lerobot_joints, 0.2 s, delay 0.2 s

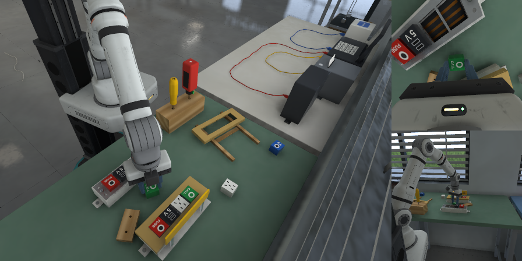R joints 39 28 104 0 48 2, 464 -323 36, 0 1 -100, 65 76 1, 37. Torso joints 372. Camera 690 -591 631, -25 64 -72, 90 43 7
{"j1.pos": 38.8, "j2.pos": 27.6, "j3.pos": 104.4, "j4.pos": 0.4, "j5.pos": 48.4, "j6.pos": 1.6, "grip.pos": 34, "t1.pos": 372.0}

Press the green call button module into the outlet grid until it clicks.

{"j1.pos": 38.8, "j2.pos": 25.5, "j3.pos": 103.7, "j4.pos": 0.4, "j5.pos": 51.2, "j6.pos": 3.1, "grip.pos": 24, "t1.pos": 372.0}
